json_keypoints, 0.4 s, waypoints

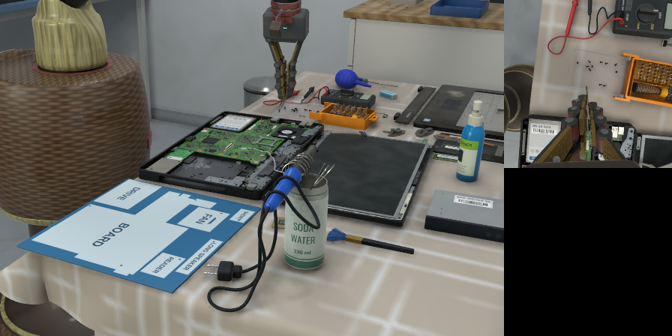R 526 -76 77, 4 15 -99, 96 -28 0, 3. Base. Camera 416 -1443 457, 2 92 -39, 100 -2 1
{"arm": {"points": [521.1, -93.8, 195.7, 515.0, -72.8, 77.2, 537.2, -79.3, 77.1]}, "base": [0.0, 0.0, 0.000]}

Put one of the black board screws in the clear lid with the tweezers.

{"arm": {"points": [537.7, -48.9, 195.2, 520.6, -43.7, 76.2, 536.5, -31.4, 76.1]}, "base": [0.0, -0.1, 0.000]}
